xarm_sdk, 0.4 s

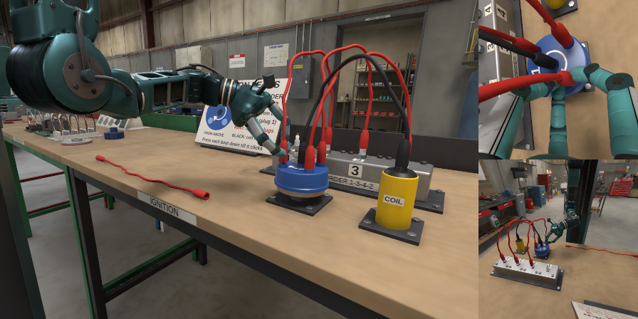R 420 19 117, 47 -47 -75, -78 17 -60, 6, tips 0 -4 152, 22 13 151, -4 3 152. Base. Camera 103 -427 234, 42 87 -25, 90 -43 0
arm.set_servo_cartesian([419.6, 19.3, 117.5, -141.6, -16.5, -115.1])
arm.set_gripper_position(36)
arm.move_thumb(0.0, -3.7, 151.5)
arm.move_index(22.2, 12.8, 150.8)
arm.move_middle(-4.3, 2.5, 152.4)
base.move(0.0, 0.0, 0.0)

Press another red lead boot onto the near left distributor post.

arm.set_servo_cartesian([420.7, 17.3, 101.5, -142.2, -16.4, -114.9])
arm.set_gripper_position(193)
arm.move_thumb(0.0, 25.3, 129.7)
arm.move_index(-12.6, -7.1, 127.0)
arm.move_middle(31.0, -17.7, 117.0)
base.move(0.1, 0.0, 0.0)
